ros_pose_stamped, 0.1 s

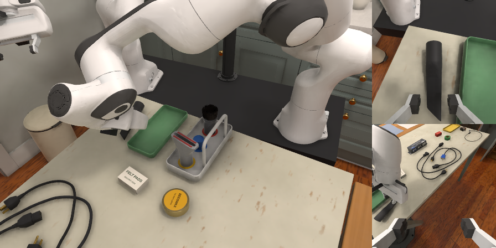R 477 -381 262, 59 51 -63, 62 -78 -6, 80. L 413 -126 53, -64 -10 -76, -16 99 0, 40. Camera 855 353 599, -63 -37 -69, -45 89 -6
right_pose: {position: {x: 0.4771, y: -0.3810, z: 0.2615}, orientation: {x: -0.857, y: -0.284, z: -0.397, w: 0.167}}
right_gripper: {position: 0.0800}
left_pose: {position: {x: 0.4133, y: -0.1259, z: 0.0530}, orientation: {x: 0.077, y: -0.936, z: 0.028, w: 0.343}}
left_gripper: {position: 0.0400}

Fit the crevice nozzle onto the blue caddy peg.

right_pose: {position: {x: 0.4771, y: -0.3812, z: 0.2615}, orientation: {x: -0.857, y: -0.283, z: -0.397, w: 0.167}}
left_pose: {position: {x: 0.4047, y: -0.1272, z: 0.0289}, orientation: {x: 0.077, y: -0.936, z: 0.028, w: 0.342}}
